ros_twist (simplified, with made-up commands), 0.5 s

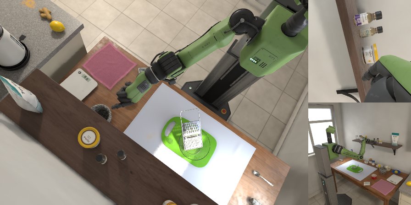R 632 -375 500, 29 -64 -71, 96 21 19, 70, tips 15 -11 123, 15 105 124, 6 43 74, -10 40 66. Camera 834 -176 1274, -31 -10 -94, -58 81 11

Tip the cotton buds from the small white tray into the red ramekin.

twist: {linear: {x: -0.108, y: -0.021, z: -0.274}, angular: {x: 0.02, y: -0.18, z: -0.04}}
gripper: {position: 0.070}
thumb: {thumb_x: 0.000, thumb_y: 0.000, thumb_z: 0.000}
index: {index_x: 0.000, index_y: 0.000, index_z: 0.000}
middle: {middle_x: 0.000, middle_y: 0.000, middle_z: 0.000}
ring: {ring_x: 0.000, ring_y: 0.000, ring_z: 0.000}
